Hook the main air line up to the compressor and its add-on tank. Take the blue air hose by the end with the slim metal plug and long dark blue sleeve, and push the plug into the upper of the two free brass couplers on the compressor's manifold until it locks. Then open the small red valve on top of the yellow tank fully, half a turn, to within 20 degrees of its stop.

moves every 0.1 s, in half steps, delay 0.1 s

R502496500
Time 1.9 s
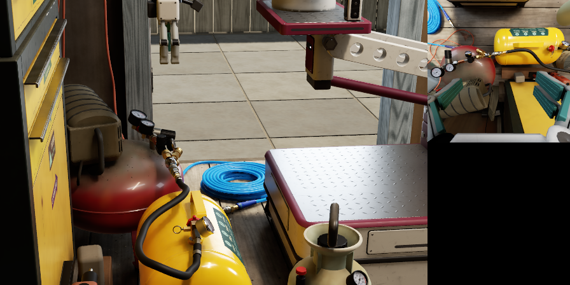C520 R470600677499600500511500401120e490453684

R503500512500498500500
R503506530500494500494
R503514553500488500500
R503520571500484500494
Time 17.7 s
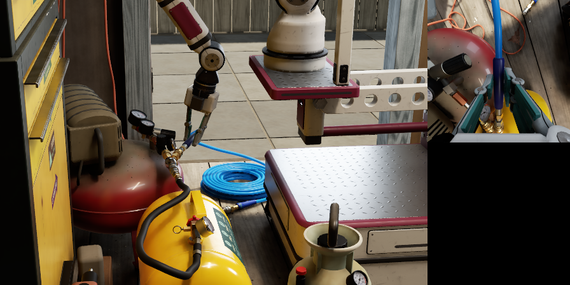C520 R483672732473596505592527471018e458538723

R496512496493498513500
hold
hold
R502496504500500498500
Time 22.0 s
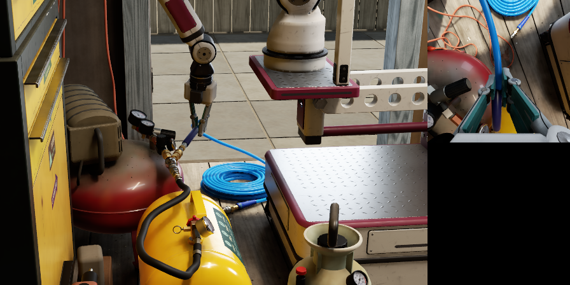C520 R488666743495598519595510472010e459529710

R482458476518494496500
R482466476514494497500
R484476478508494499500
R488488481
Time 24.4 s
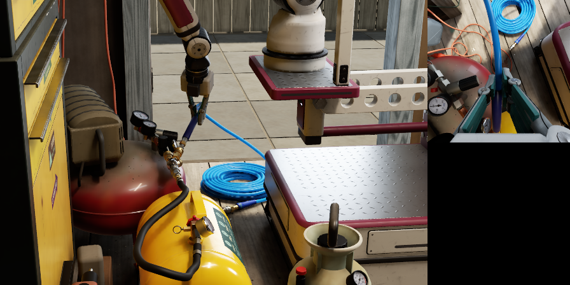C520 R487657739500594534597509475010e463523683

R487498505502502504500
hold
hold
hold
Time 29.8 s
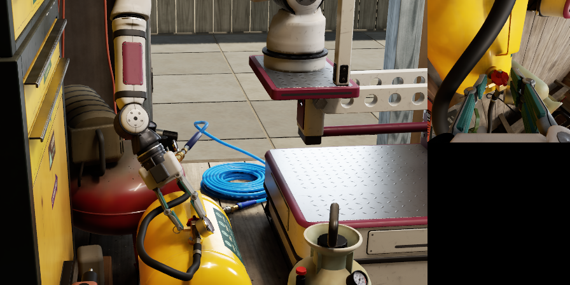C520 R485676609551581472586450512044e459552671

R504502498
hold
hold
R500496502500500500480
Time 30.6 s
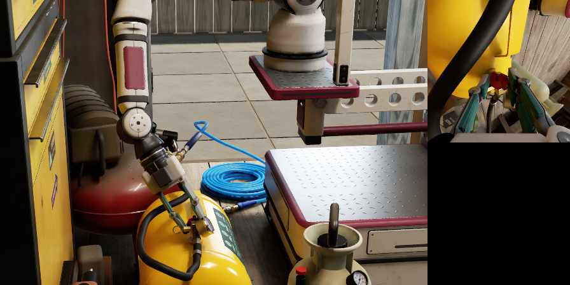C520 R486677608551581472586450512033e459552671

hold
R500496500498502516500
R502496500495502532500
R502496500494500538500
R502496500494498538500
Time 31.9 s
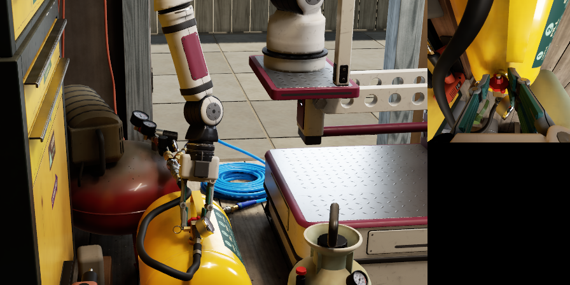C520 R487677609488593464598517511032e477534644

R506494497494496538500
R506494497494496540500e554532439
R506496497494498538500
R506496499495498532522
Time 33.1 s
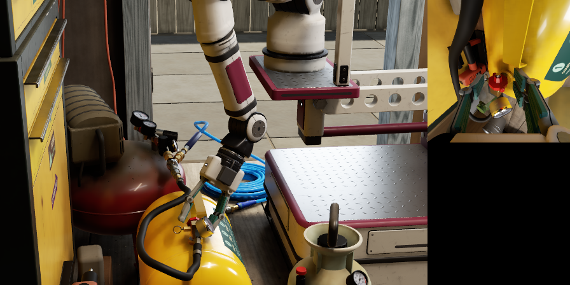C520 R488677609452578459582556511054e496545623

R500496500504500484500
R498494500505500470500
R498494500503500464500
R498494500504500462500
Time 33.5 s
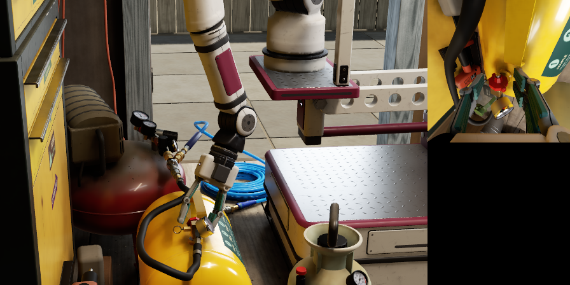C520 R488677609464585461589543512054e492540627

R498494500506500462500
R498494500506498462500
R496494500504498462500
R496494500503500464500
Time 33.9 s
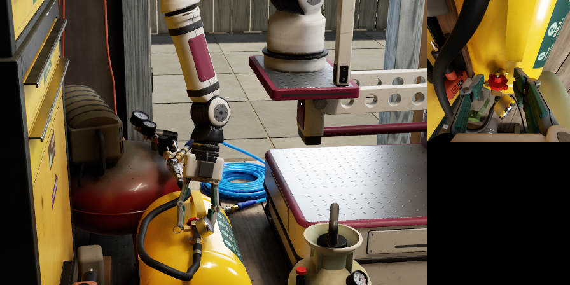C520 R488677609489593464598516513054e480535640

R496494500503500464500
R496494500504500462500
R496496500506500462500
R496496500506498462500
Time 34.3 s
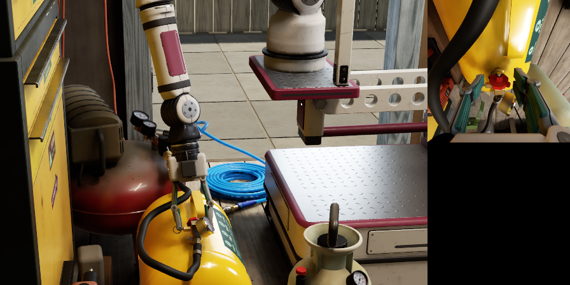C520 R487677608518593468598485512054e467538659

R496496500503498464500
R496498500503500464500
R498498500503500464500
R498496500503500466500
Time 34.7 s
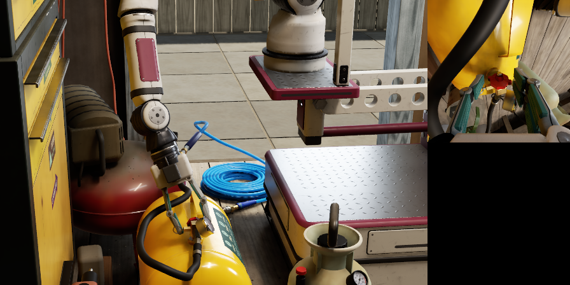C520 R486677608540587471592462512054e461546668

R498496500502500478500
hold
hold
R502496500500500500470
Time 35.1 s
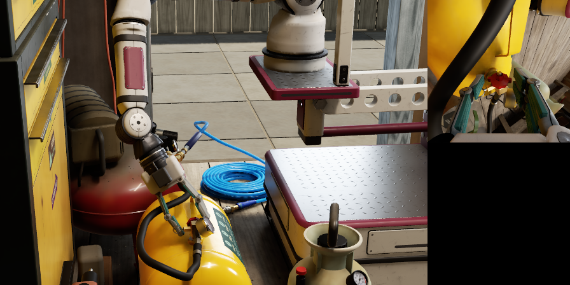C520 R485677608551581472586450512054e458553673

hold
hold
R498498500
hold
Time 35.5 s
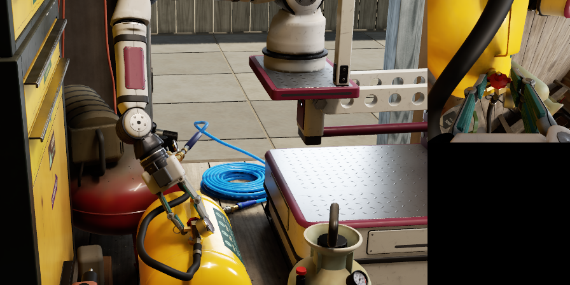C520 R486677608552581473585449512043e458553673

hold
R500498500496502518500
R502498500495502532500
R502498500494500538500
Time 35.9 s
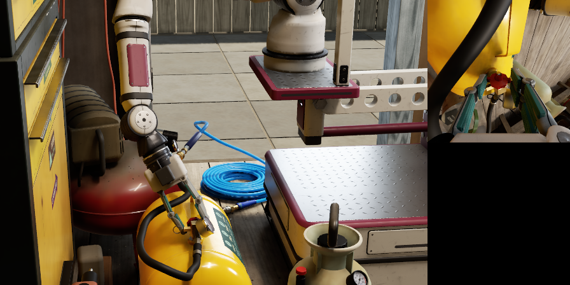C520 R486676608544585471590457512044e459551672

R502498500497500536500
R502498500494498538500
R502496500492498537500
R502496500492498537500
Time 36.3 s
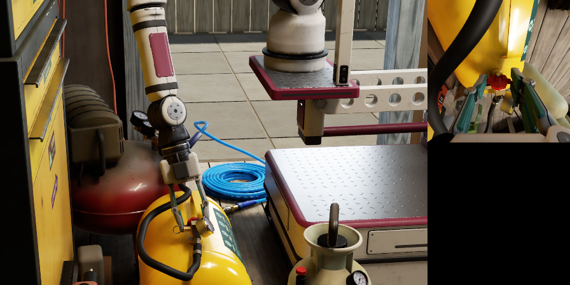C520 R487677609520593468598483512043e465540662

R504496498494498538500
R504496498494500538500e556484423
R504496498492498537500
R504494498492498537500
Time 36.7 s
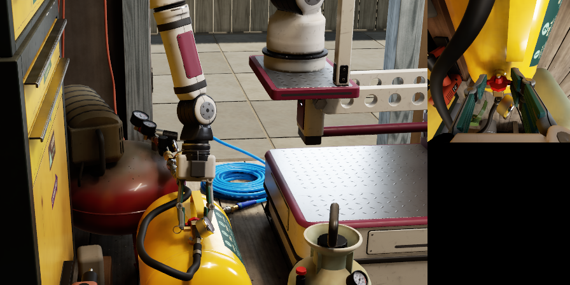C520 R487677609491593465598515512044e479534643

R504494496495498536500
R506494497492498537500
R506496497494498538500
R506496499495498536500
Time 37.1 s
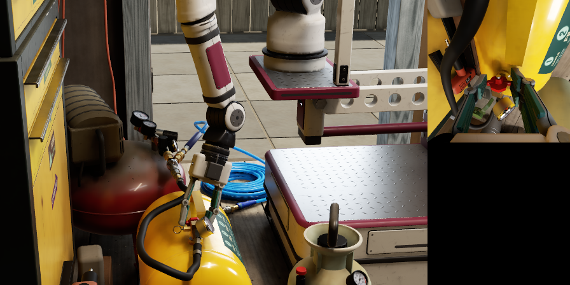C520 R488677609468587462592539511043e489537631

R506496499495498532510
R504496498496498520500
hold
hold
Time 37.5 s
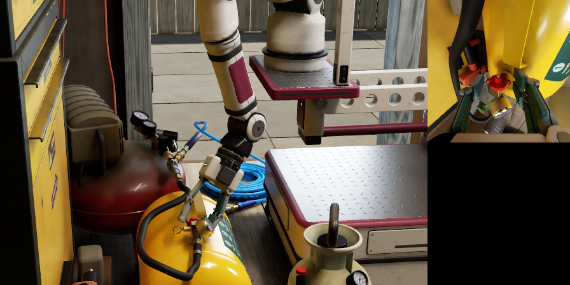C520 R488677609452578459582556510054e500544621

R502496500500500498500
R502496500504500484500
R500496500505500470500
R498494500503500464500
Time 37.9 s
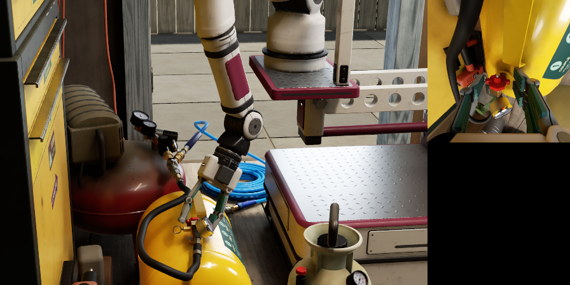C520 R488677608459582460587549511054e498542622

R498494500503500464500
R498494500506498462500
R496494500506498462500
R496494500504500462500
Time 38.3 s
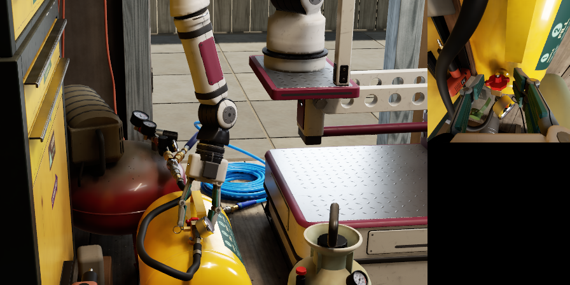C520 R488677608483591463596524513054e486535635

R496494500504500462500
R496494500504498462500
R496494500504498462500
R496496500506500462500
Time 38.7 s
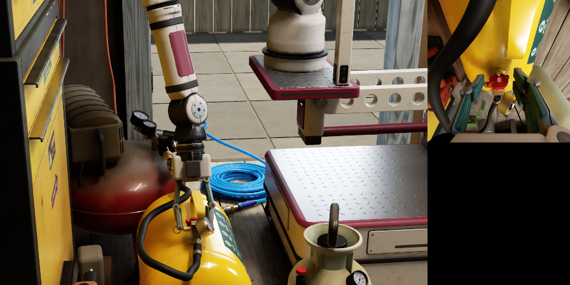C520 R487677608508594467599496513054e472535651

R496496500506500462500
R496496500504500462500
R496496500503500464500
R498498500503500464500
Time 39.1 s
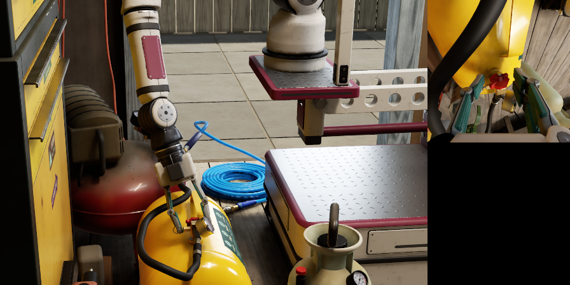C520 R486677608537588471593465512054e460546669

R498496500503500466500
R498496500502500478500
hold
hold
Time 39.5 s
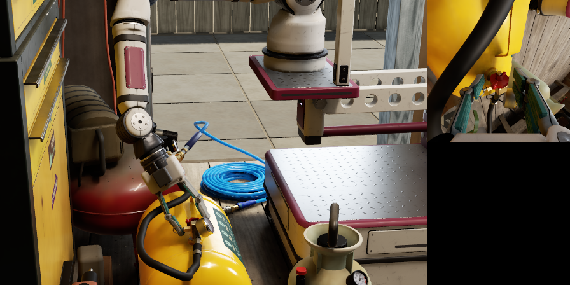C520 R486677608551581473586450511054e458554674

R500496500500500500470
hold
hold
R500498500498500502500
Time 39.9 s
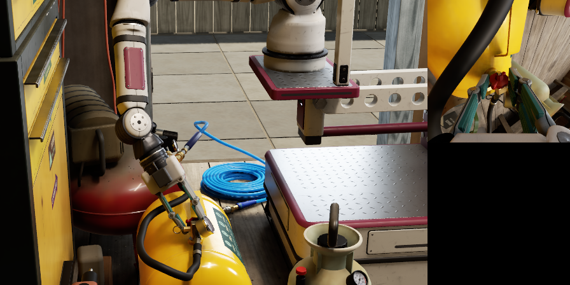C520 R486677608552581473585449511034e458554674

R498498500
hold
hold
R500498500498500518500
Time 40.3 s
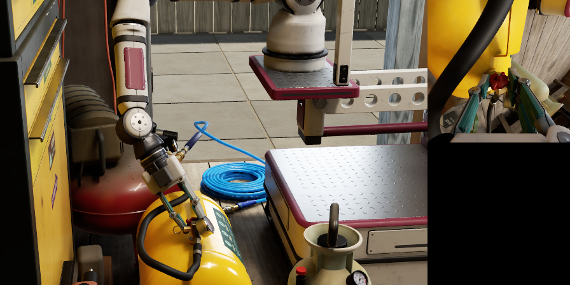C520 R486677608552581472585449512033e458555675

R500496500497500532500
R502496500494500538500
R502496500492498537500
R502496500494498538500
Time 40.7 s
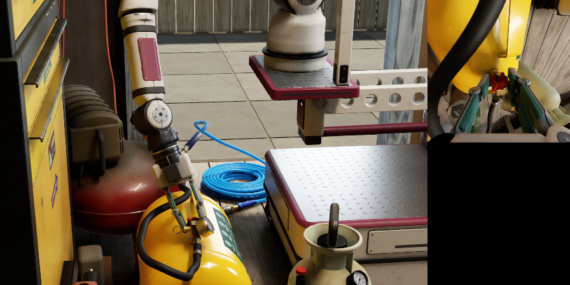C520 R486677609532590470595470511033e461546669

R502496500494498538500
R504494498494496538500
R504494498494496538500e553472425
R504494498495498536500
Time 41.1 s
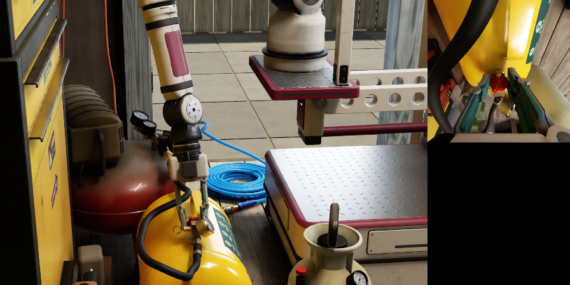C520 R487677609503594466599501512032e473535650

R504494498495498536500e562492424
R504494498495498536500
R506494499492496537500
R506494499492496539500
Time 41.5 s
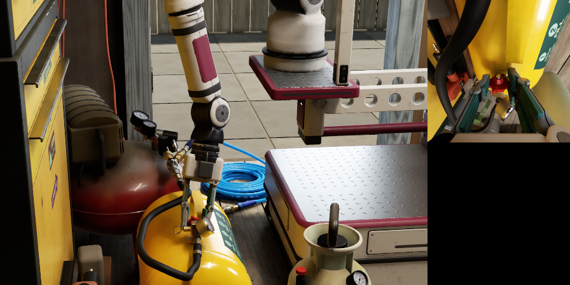C520 R487677609478591464596527511032e487535634

R506496499494496540500
R506496499495496536500
R506496499495496532521
R504496498498498524500
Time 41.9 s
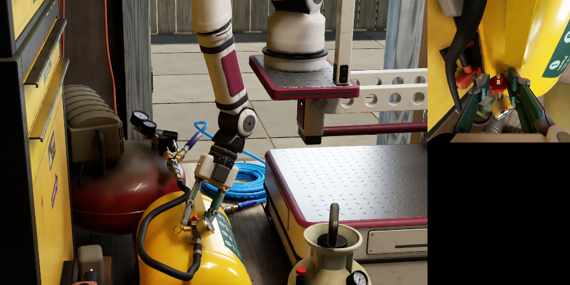C520 R488677609459582460586549511033e497540624

R504496500
hold
hold
hold
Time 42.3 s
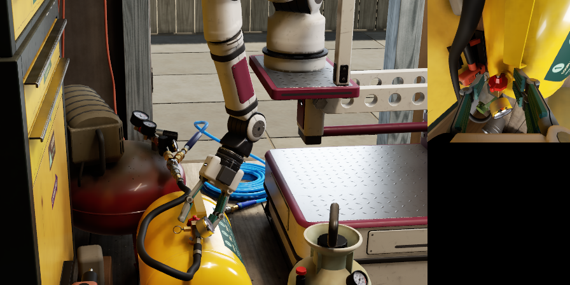C520 R488677609453578459582555511054e502544619

hold
R509482507
R519464516
R524446522503502494500
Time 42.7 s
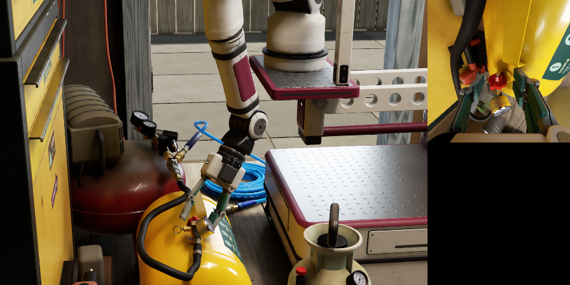C520 R490675610453578459582555511054e503543619

R524434524507504489504
R520428520510504483500
R517428516512504477506
R511440513512504479500
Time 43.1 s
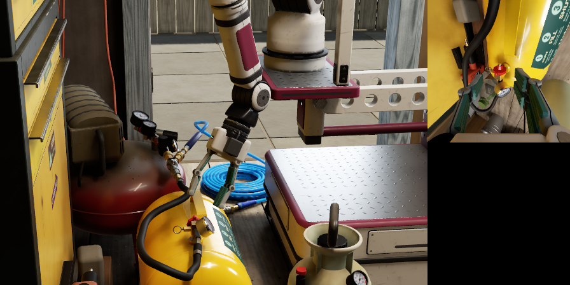C520 R494661614460585465588546512059e504526624

R507454509509502485500
R505468507505502488500
R504476504503502492500
R502484502502502496500
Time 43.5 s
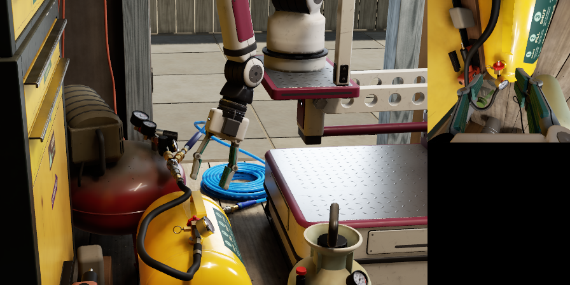C520 R496652616470591471593535512060e505509633

R500492500502500498500
hold
hold
hold
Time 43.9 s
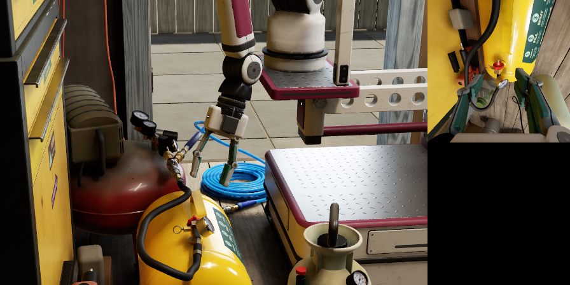C520 R496651616470591472593534513060e506508634

hold
hold
hold
hold
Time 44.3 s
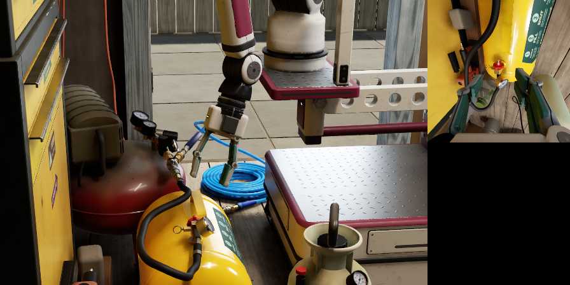C520 R496651616470591472593534513060e506508634

hold
hold
hold
hold
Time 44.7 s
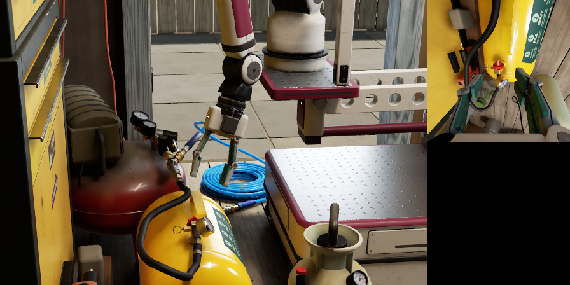C520 R496651616470591472593534513060e506508634

hold
hold
hold
hold
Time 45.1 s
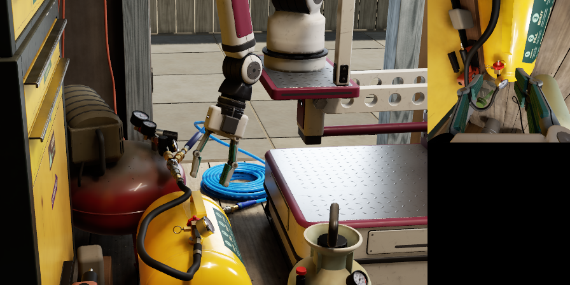C520 R496651616470591472593534513060e506508634

done
